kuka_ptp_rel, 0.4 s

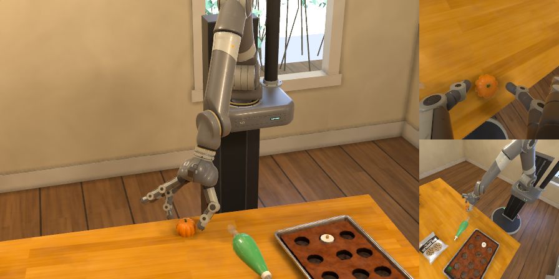R joints 22 30 -6 114 140 -15 -37, 583 -334 966, 31 -39 -87, -59 -79 14, 73, tips 0 -50 176, 30 125 157, 0 47 178, -30 125 157. Torso joints 796. Camera 1979 -625 1932, -86 23 -45, 26 97 -1

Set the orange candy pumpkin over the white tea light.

PTP_REL {A1 -2.29, A2 2.24, A3 -2.75, A4 -0.01, A5 -2.36, A6 2.76, A7 2.06}
GRIP(59.6)
SET_thumb({thumb_x 0.0, thumb_y 5.1, thumb_z 0.0})
SET_middle({middle_x 0.0, middle_y -5.5, middle_z 0.0})
